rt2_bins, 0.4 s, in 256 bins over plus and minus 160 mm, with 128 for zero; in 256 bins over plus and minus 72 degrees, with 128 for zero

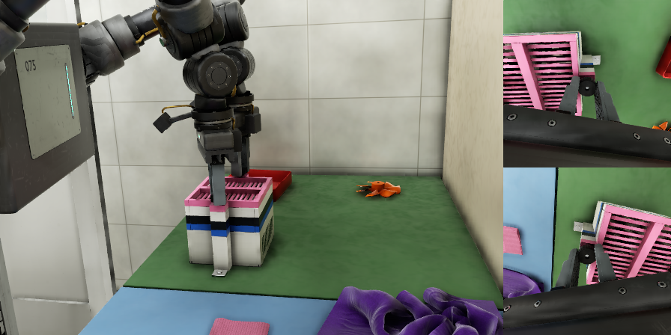R 405 -14 141, 0 0 -100, -25 97 0, 24. L 436 158 141, 0 0 -100, 42 91 0, 24. Base. Camera 500 -850 419, -4 96 -27, 100 3 -5

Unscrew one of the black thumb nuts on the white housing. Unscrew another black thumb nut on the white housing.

0 128 129 128 128 128 99 176 128 128 128 128 128 99 176 128 128 128
